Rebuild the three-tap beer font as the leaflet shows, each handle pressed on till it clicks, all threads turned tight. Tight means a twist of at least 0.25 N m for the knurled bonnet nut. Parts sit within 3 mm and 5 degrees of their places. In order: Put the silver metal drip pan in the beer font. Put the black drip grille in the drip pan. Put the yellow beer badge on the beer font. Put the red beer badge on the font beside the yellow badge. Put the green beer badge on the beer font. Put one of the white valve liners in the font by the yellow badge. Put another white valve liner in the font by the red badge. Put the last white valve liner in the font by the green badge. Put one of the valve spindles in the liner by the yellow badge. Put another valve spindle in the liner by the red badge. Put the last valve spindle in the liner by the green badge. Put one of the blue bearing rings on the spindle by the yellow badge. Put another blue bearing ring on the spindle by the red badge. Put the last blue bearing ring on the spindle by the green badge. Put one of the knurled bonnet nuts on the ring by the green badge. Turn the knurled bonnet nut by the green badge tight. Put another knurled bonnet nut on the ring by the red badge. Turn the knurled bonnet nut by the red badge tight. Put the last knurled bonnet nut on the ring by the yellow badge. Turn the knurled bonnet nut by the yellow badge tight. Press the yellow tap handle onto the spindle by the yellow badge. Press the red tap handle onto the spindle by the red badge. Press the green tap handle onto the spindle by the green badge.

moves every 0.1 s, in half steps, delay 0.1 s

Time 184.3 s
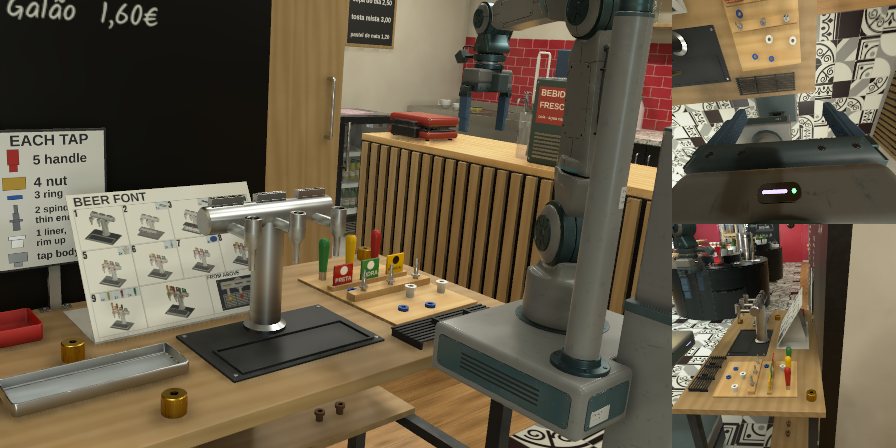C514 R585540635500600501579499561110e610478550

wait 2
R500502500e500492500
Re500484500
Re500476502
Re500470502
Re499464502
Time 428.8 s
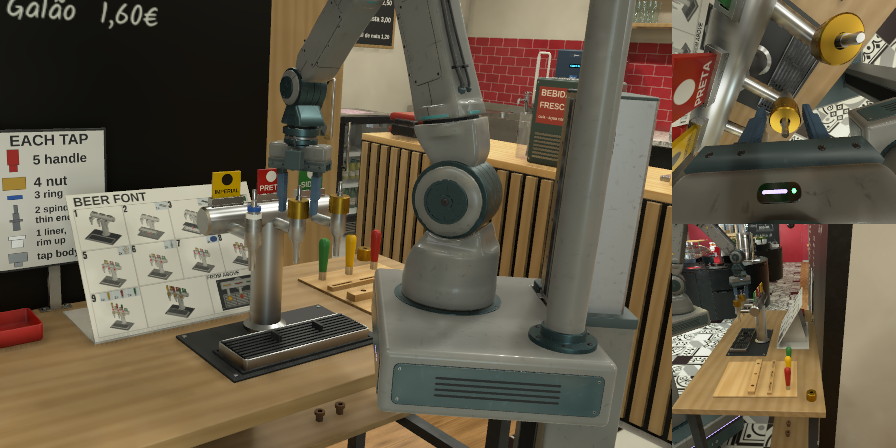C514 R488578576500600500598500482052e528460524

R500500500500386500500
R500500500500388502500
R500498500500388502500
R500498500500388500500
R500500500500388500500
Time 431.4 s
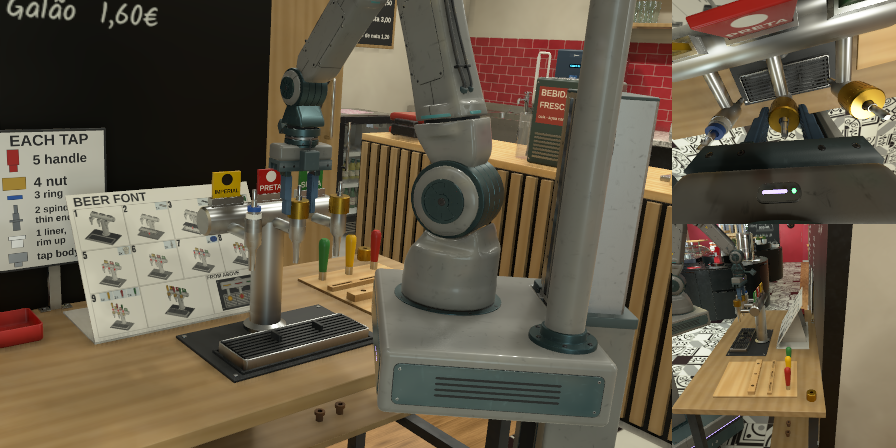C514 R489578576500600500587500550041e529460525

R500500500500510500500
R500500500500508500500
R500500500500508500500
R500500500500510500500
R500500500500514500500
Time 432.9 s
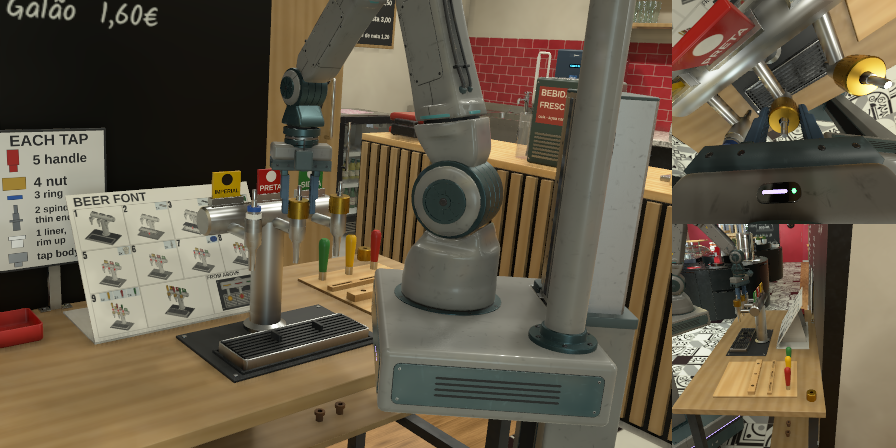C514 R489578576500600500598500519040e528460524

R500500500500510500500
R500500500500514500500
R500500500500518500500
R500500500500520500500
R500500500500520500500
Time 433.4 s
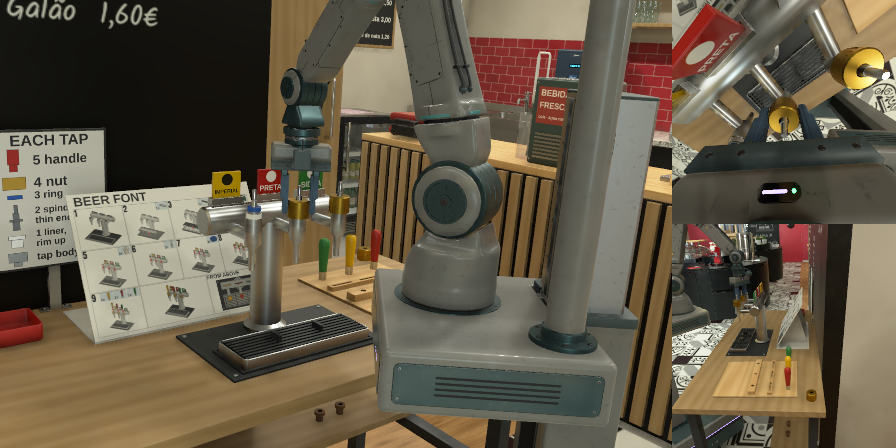C514 R489578576500600500600500509040e528460524

R500500500
hold
hold
R500500500500538500500
R500500500500576500500
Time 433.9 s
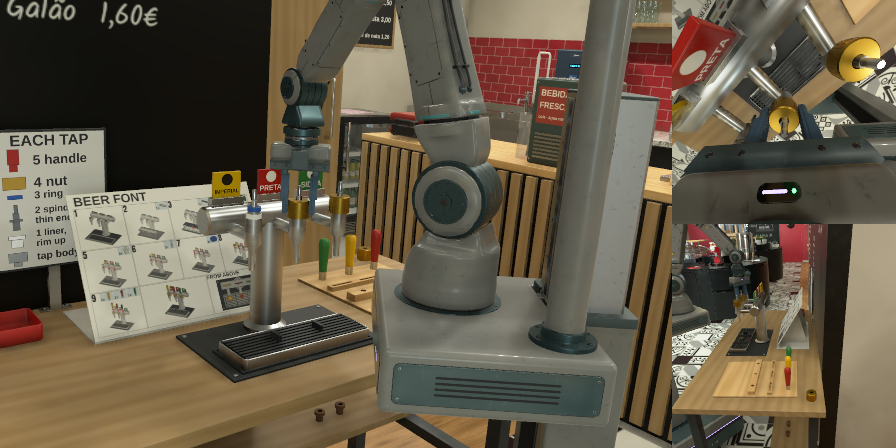C514 R489578576500600500600500500040e528460524

R500500500500590500500
R500500500500478500500
hold
hold
hold
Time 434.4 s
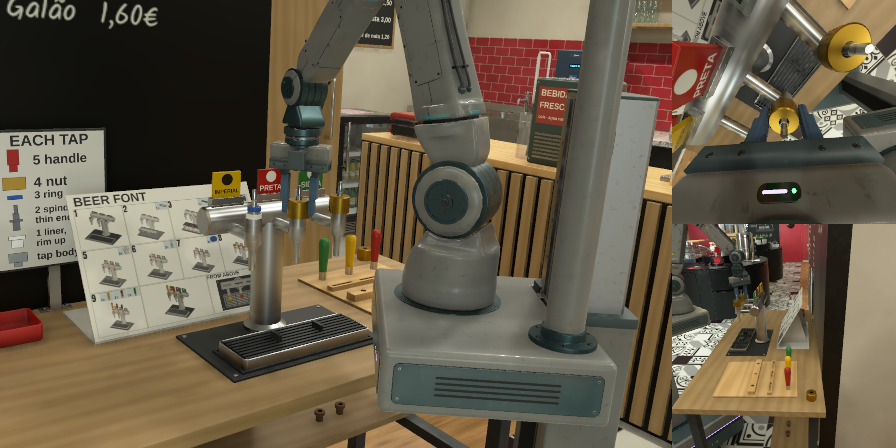C514 R489578576500600500599500484040e528460524

hold
R500500498500508500500
R500500498500516500500
R500500498500522500500
R500500500500494500500
hold
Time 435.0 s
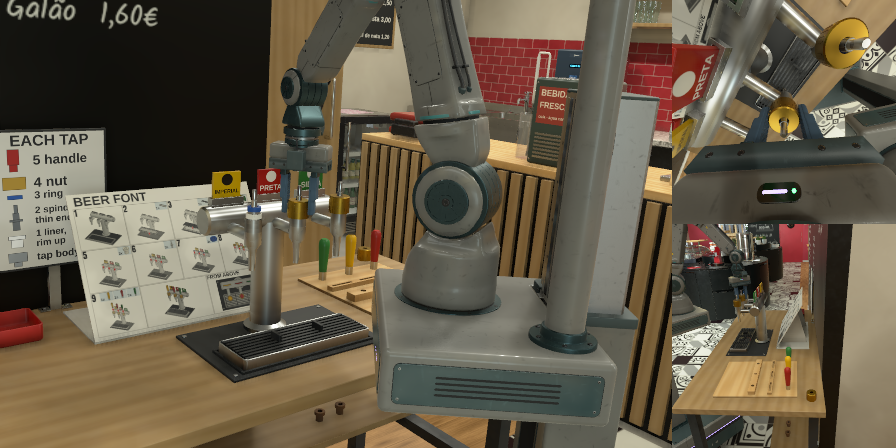C514 R489578576500600500597500477040e528460523

hold
R500500502500500500500
hold
R500500500500500500510
hold
hold
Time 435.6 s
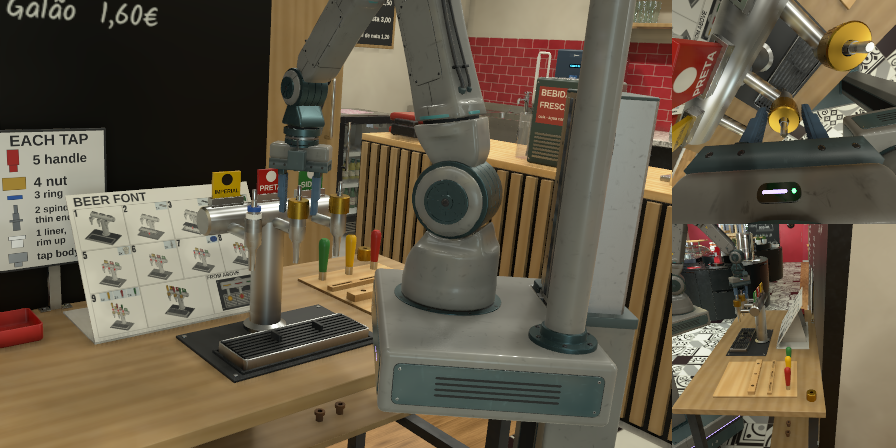C514 R489578576500600500599500483050e528460523

R500500500
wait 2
R500474500
R498448500
R494422501
R484410504
R457416511
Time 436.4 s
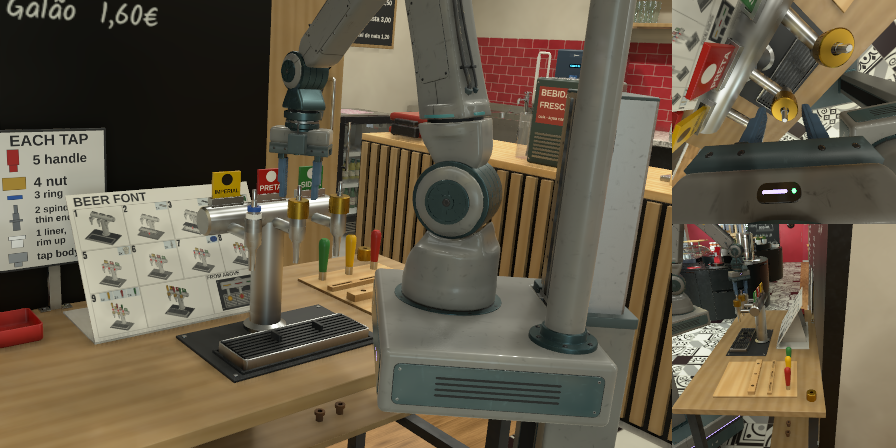C514 R488568576500600500599500483050e533458520

R430432516
R410448521
R404458522
R403466524
R403474524
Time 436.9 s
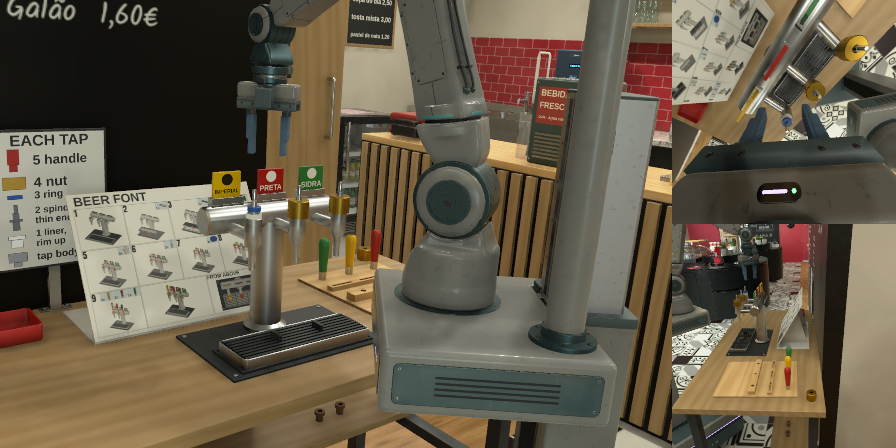C514 R470550581500600500599500483050e527460522

R404486522
R414498520
R440510515
R466520511
R485514506
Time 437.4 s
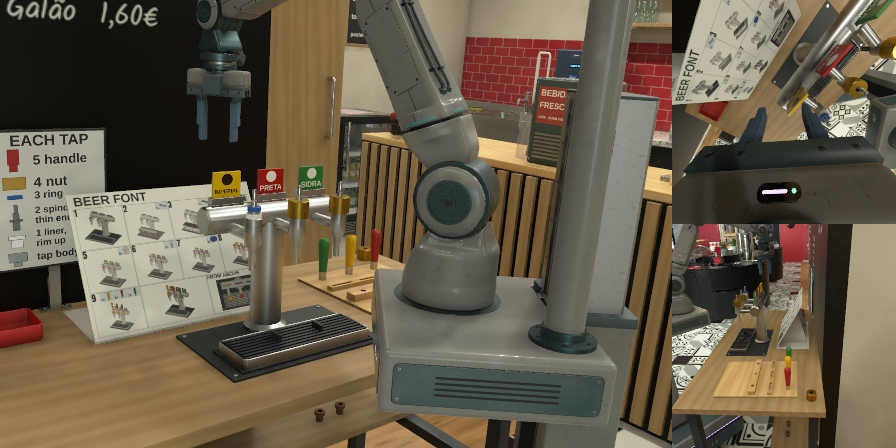C514 R447547586500600500599500483050e510468528

R494504501
hold
hold
B498500497
B491500489
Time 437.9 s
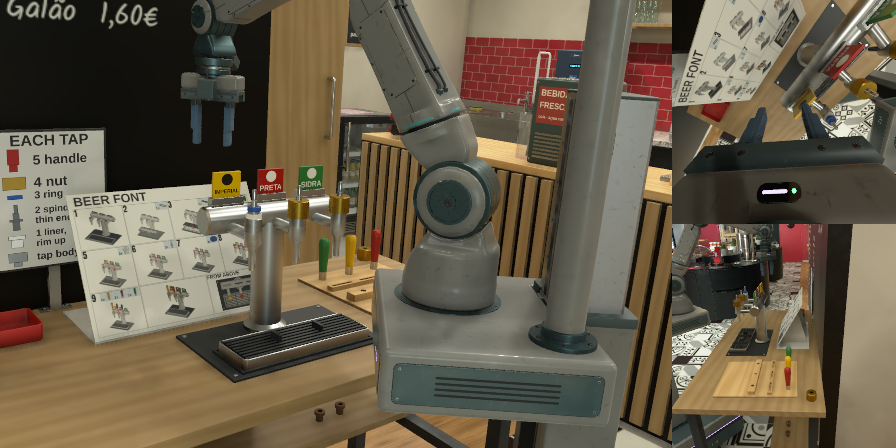C514 R445549587500600500599500483050e508469529

R502500500 B480500477
R507498502 B469501464
R507498502 B459502452
B451503442
R502500501 B444503436
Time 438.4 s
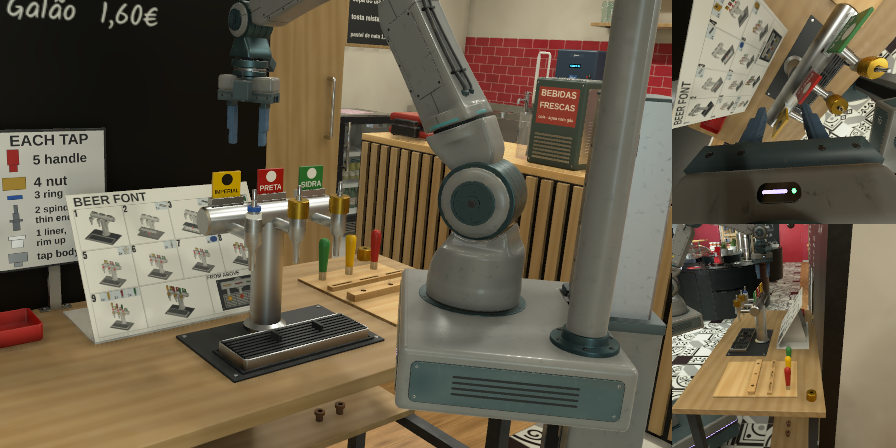C514 R466549598500600500596500474050e522469534

B439504431
B435505426
B432505423
B431505424
B433505426
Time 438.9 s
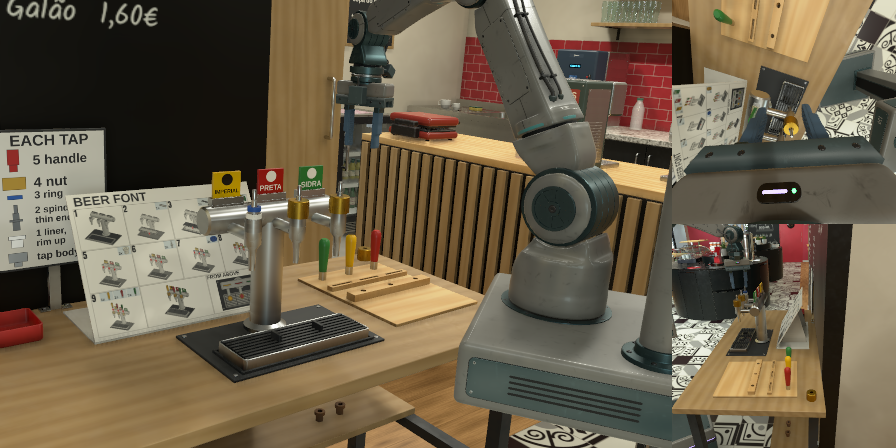C514 R526549616500600500586500449050e563469539

B436505428
B441504434
B447504442
B455503451
B463502461
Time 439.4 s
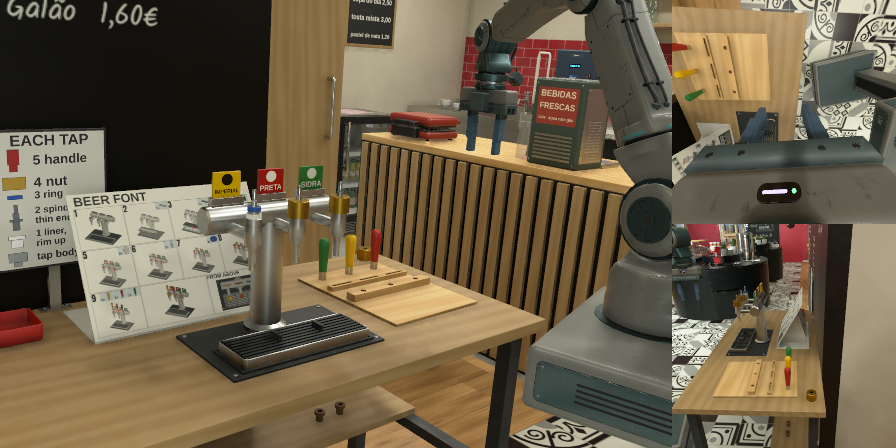C514 R588549617500600500570500429050e604469533

R496500501 B473502473
R496500499 B483501483
R494502500 B495501494
B505501499
B515501497
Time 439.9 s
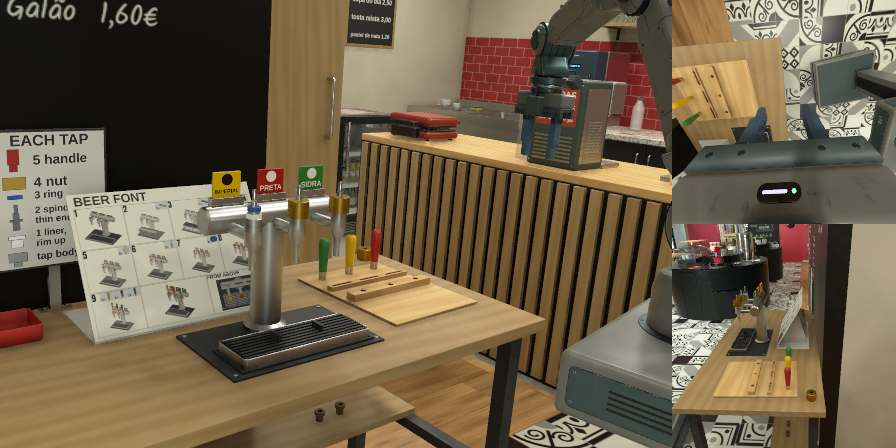C514 R610549613500600500563500422050e619469528

R500500502 B524501492
B534500487
B542500484
B549499484
B555499486
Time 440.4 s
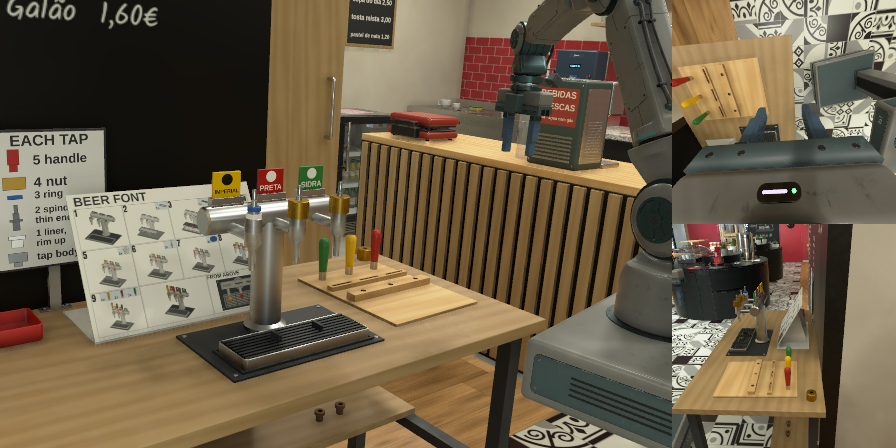C514 R601549623500600500562500422050e609469538

B561499485
B565499486
B568499484
B570498484
B570498484
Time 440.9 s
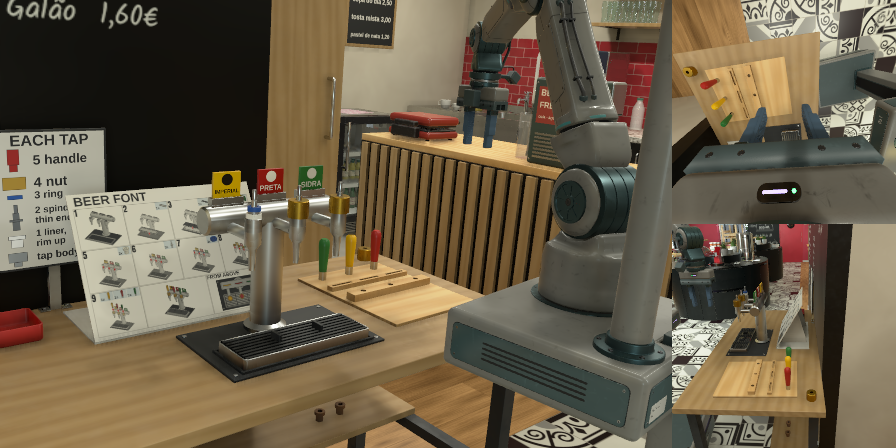C514 R584549647500600500559500419050e588469562

B569498486
R500500500 B566499489
B562499489
B557499490
B550499490
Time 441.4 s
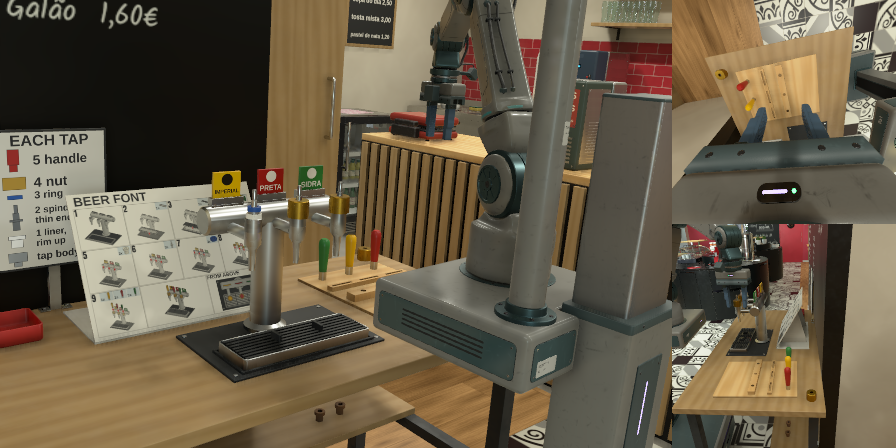C514 R566549676500600500555500416050e566469590

B543499493
B535499495
B526499497
B517499499
hold
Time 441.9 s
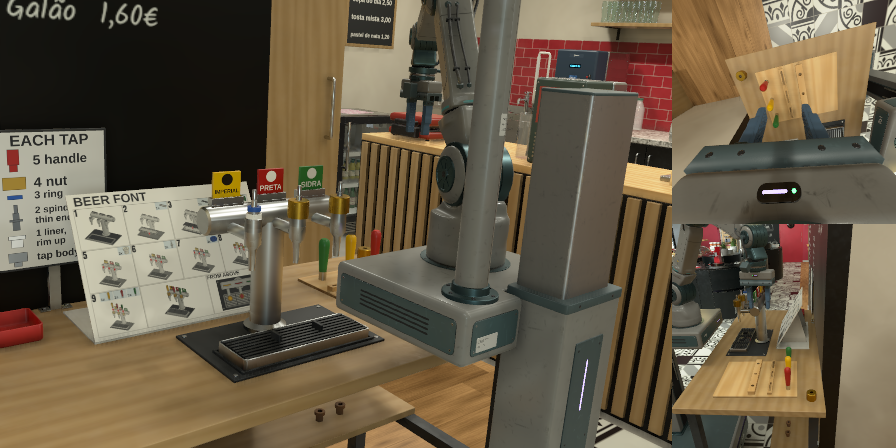C514 R556549693500600500552500415050e554469608

hold
hold
hold
hold
hold
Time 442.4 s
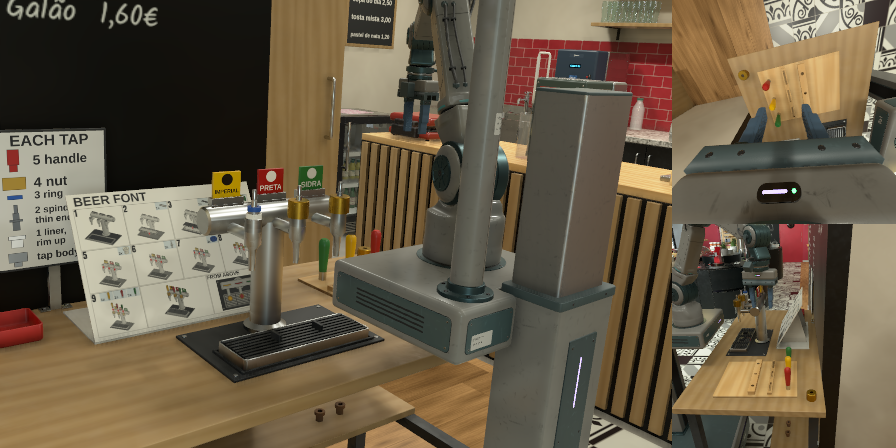C514 R555549694500600500552500415050e553469609

hold
R492516517500500500506 B500500500
R482536533
R476564545500498500500
R475584548500496500500
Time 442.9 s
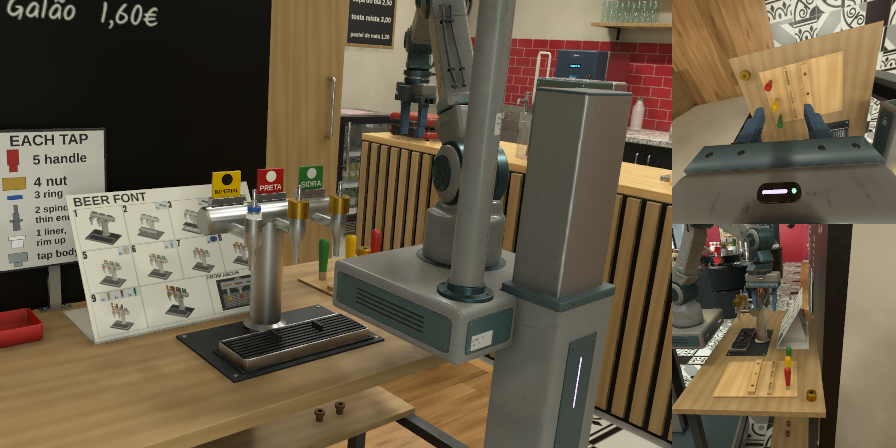C514 R553553697500600500552500415056e551471613

R477596547500494500500
R477598547500494500500
R476598545502494500500
R475598541502494501500
R475600541500494502500
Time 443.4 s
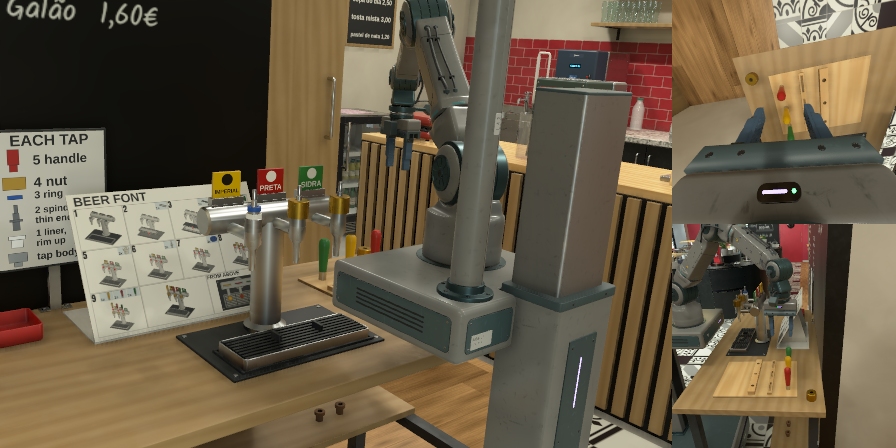C514 R547578710501600500556499417056e546485629

R475600541500494500500
R475600541502494500500
R475598539502494501500
R475600539
R474600537500498500500
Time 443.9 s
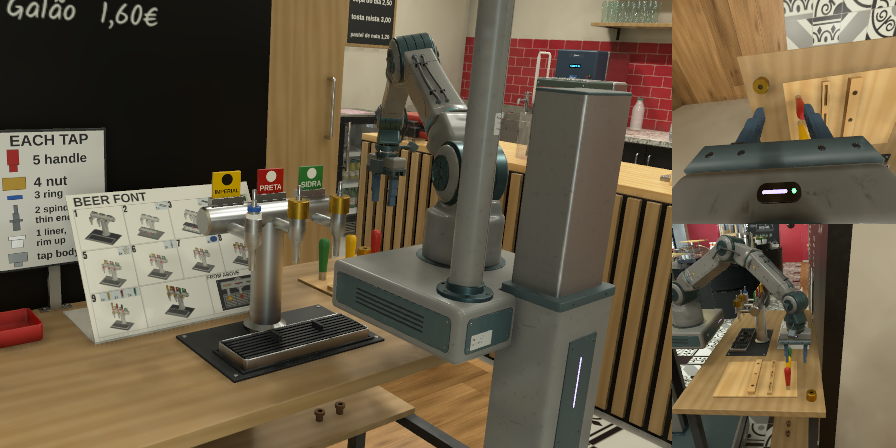C514 R541604721500600500561500421056e543505643

R476596535500498500500
R479586530
R483566523
R487544516
R494520508
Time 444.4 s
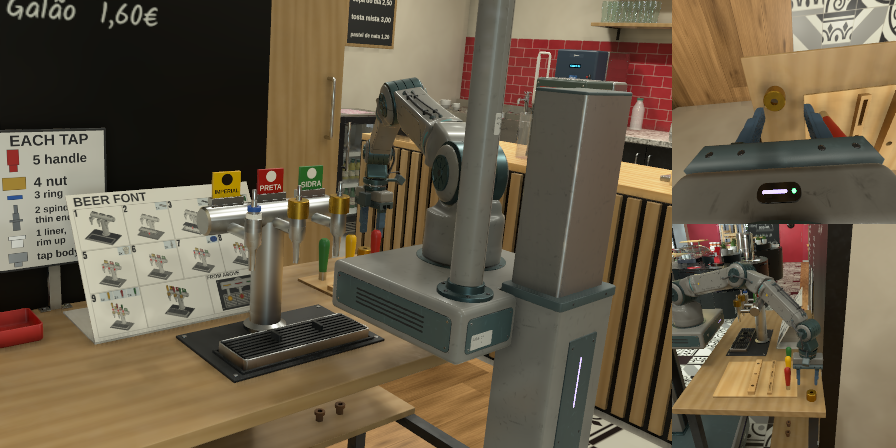C514 R535628730500600499562499422056e541529653

R499506502
hold
hold
hold
R497516505
R492536508
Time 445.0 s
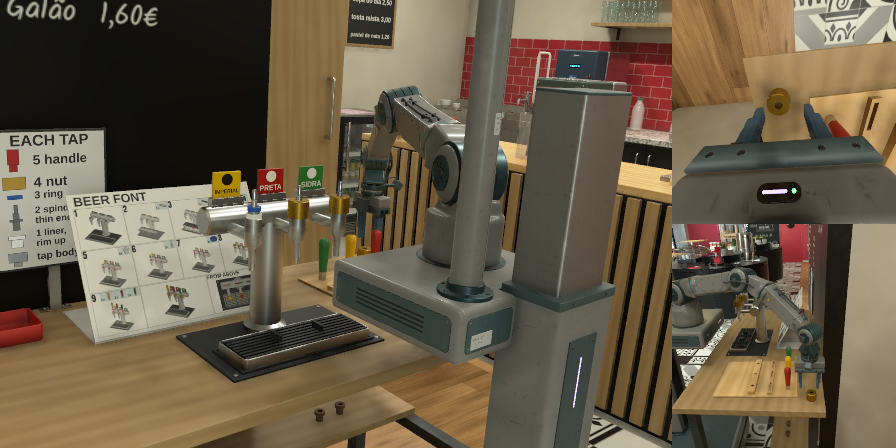C514 R534631731500600500562500422056e541532653

R492548508500498500500
R494544508
R499538504
R499532502
R500518500
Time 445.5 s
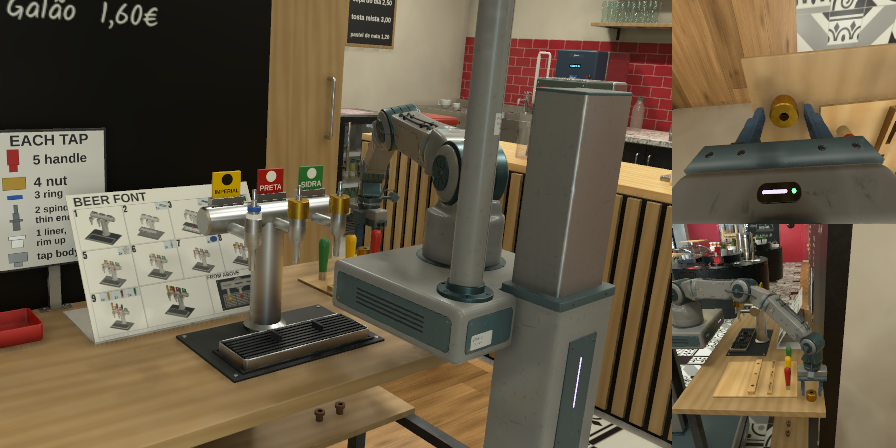C514 R532642733500600500563500422056e541543655

hold
hold
hold
R500500500500500500460
R500500500500500500460
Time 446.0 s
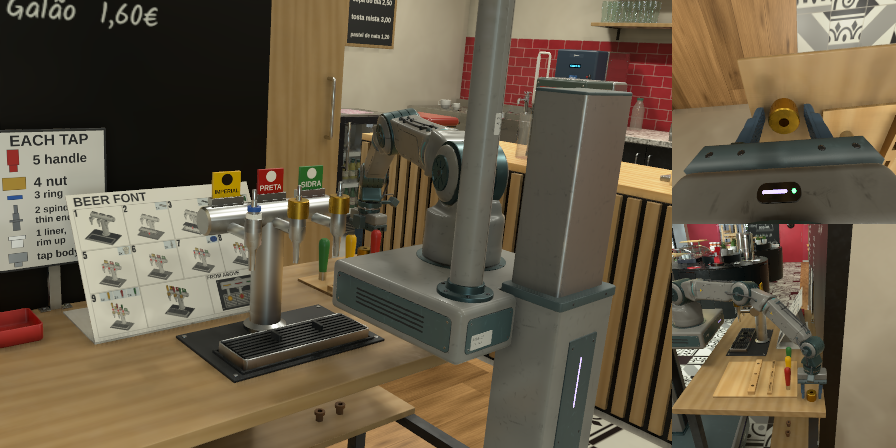C514 R532644733500600500563500422056e541545655

R500500500500500500460
R500500500500500500490
R500500500500500500490
R500500500500500500490
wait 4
R500472498
R499442496
R496412491502498500500
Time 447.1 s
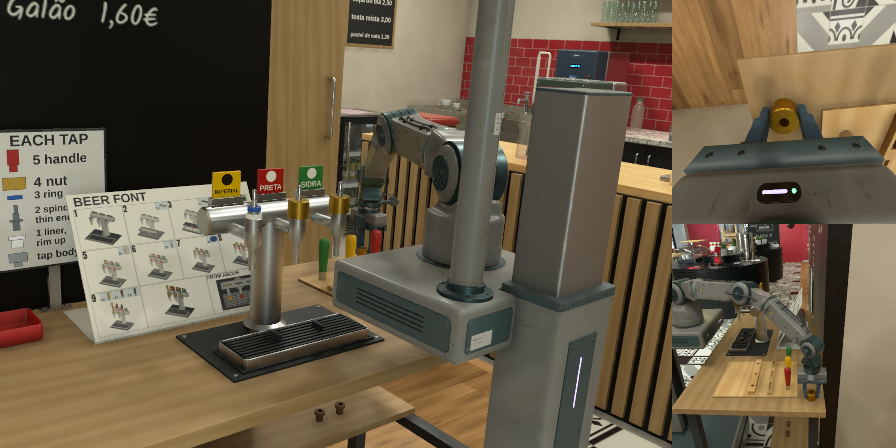C514 R532642733500600500563500422039e541543655

R493398481500494500500
R489390472500486500500
R486394462500480500500
R481400451500478500500
R479404441498476499500
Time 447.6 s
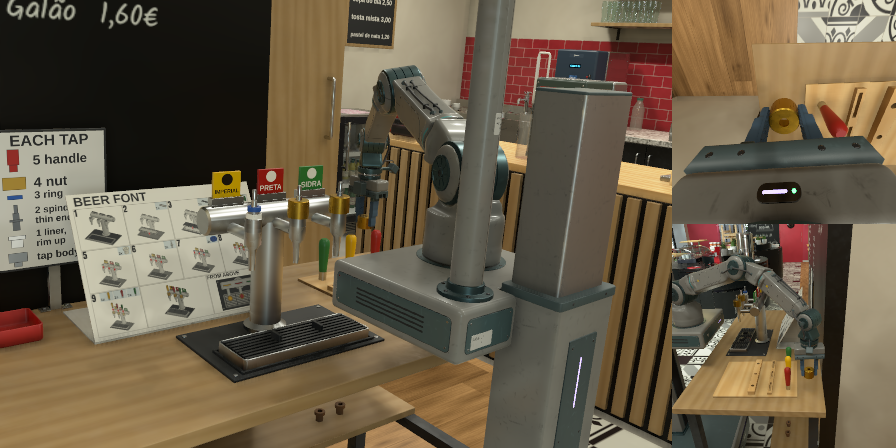C514 R530616727500600501570501428039e539518648

R477408434498474499500
R474414430498472500500
R475420424500472500500
R472424420500472500500
R471428417498470499500
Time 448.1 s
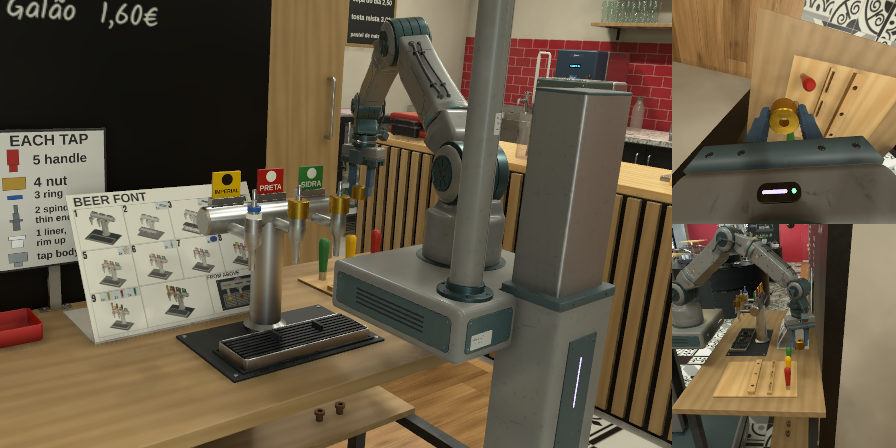C514 R524593709500600501585501447039e538492633

R470432413498470499500
R469436411500470500500
R469440409500470500500
R466444407498468500500
R466448405498468500500
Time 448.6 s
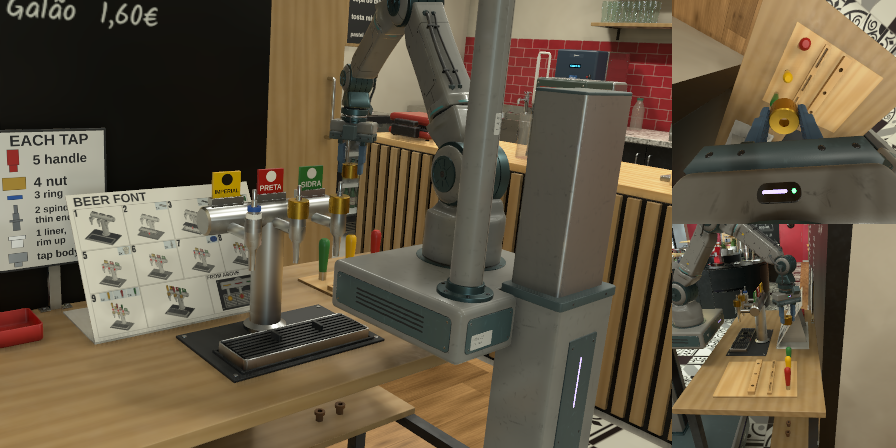C514 R516575686500600501596500472039e540474613

R467450403500468498500
R467452401500468498500
R465454402498468500500
R465458402498468500500
R464460400500470500500
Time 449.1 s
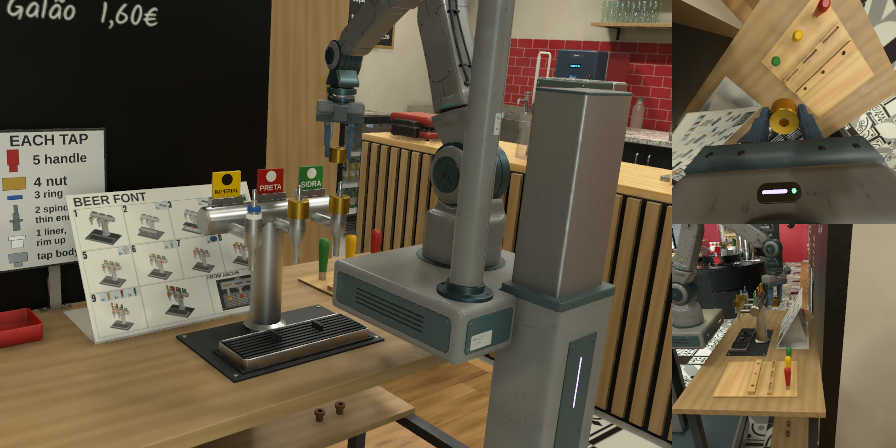C514 R506562660500600500600500502039e545463593

R464464398500470500500
R466466399498470499500
R466468399498470499500
R464472398498472500500
R463474396500472500500
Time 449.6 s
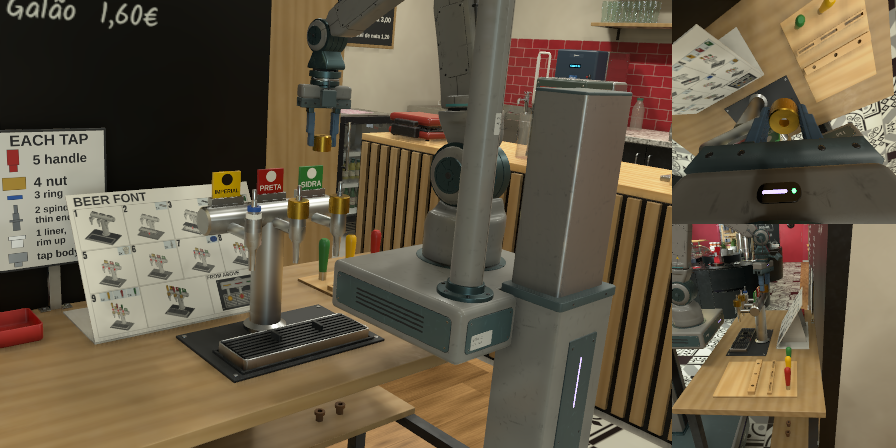C514 R496553633500600500596500530039e552458576

R465476395500474500500
R463478396498474500500
R463484396498476500500
R465488395498476500500
R465490393498478500500
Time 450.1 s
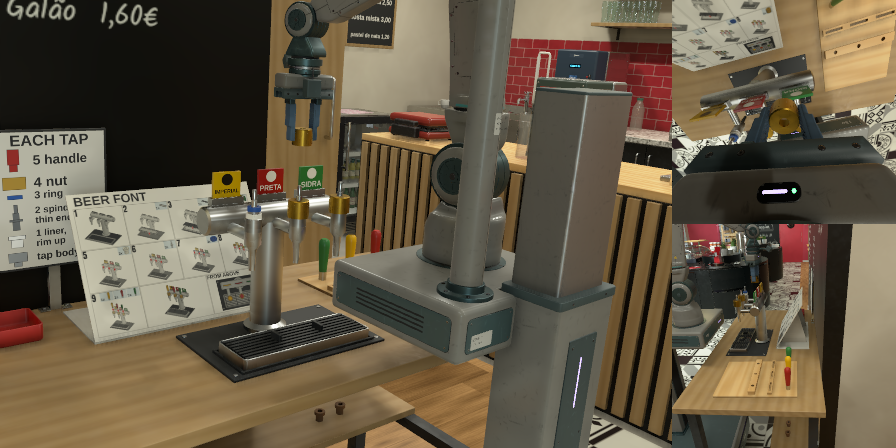C514 R486547605500600500585500552039e558456566

R463494394500482500500
R463502396500490500500
R463510396
R466522397
R468536405
